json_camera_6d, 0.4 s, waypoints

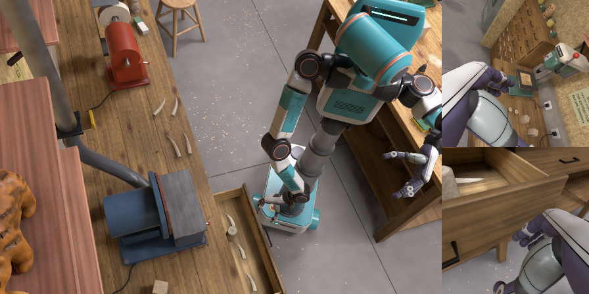R 212 317 1986, -28 81 51, -84 -46 29, 66, tips 15 7 122, 21 88 123, 4 88 123, -12 88 120, -27 89 104. L 478 81 1171, -96 22 16, -21 -97 9, 93, tips 15 10 122, 21 -103 119, 4 -105 123, -13 -106 119, -28 -101 98. Camera 1897, 8 -50 -87
{"right": {"position": [0.212, 0.317, 1.986], "rotation": [-0.471, 0.348, -0.811, -0.838, -0.464, 0.288], "gripper": 0.066, "thumb": [0.015, 0.007, 0.122], "index": [0.021, 0.088, 0.123], "middle": [0.004, 0.088, 0.123], "ring": [-0.012, 0.088, 0.120], "little": [-0.027, 0.089, 0.104]}, "left": {"position": [0.478, 0.081, 1.171], "rotation": [-0.179, -0.051, -0.983, -0.206, -0.975, 0.088], "gripper": 0.093, "thumb": [0.015, 0.010, 0.122], "index": [0.021, -0.103, 0.119], "middle": [0.004, -0.105, 0.123], "ring": [-0.013, -0.106, 0.119], "little": [-0.028, -0.101, 0.098]}}

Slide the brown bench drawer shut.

{"right": {"position": [0.211, 0.318, 1.989], "rotation": [-0.471, 0.350, -0.809, -0.839, -0.462, 0.289], "gripper": 0.067, "thumb": [0.015, 0.007, 0.122], "index": [0.021, 0.088, 0.123], "middle": [0.004, 0.088, 0.123], "ring": [-0.013, 0.088, 0.119], "little": [-0.027, 0.089, 0.105]}, "left": {"position": [0.477, 0.081, 1.171], "rotation": [-0.179, -0.051, -0.983, -0.206, -0.974, 0.088], "gripper": 0.093, "thumb": [0.015, 0.010, 0.122], "index": [0.021, -0.103, 0.119], "middle": [0.004, -0.105, 0.123], "ring": [-0.013, -0.106, 0.119], "little": [-0.028, -0.101, 0.098]}}
